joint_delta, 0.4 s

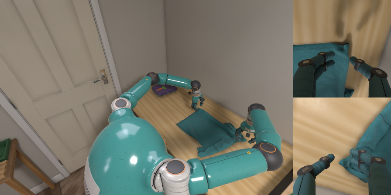R joints 107 51 -82 66 95 -82 -77, 633 -197 848, 2 0 -100, -42 91 -1, 36, tips 0 -27 146, 12 26 147, -12 26 146. L joints 111 53 -93 73 -91 64 47, 669 192 832, 26 1 -97, 97 1 26, 35, tips 0 26 145, 12 -25 146, -12 -26 146. Torso joints 405. Base. Camera -89 -435 1654, 36 72 -59, 84 -52 -12

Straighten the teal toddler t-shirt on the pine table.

R495502505582491498433499t500500500i500501500m500500500 L520531489563528526522499t500500500i500499501m500500500 T502 B500500500
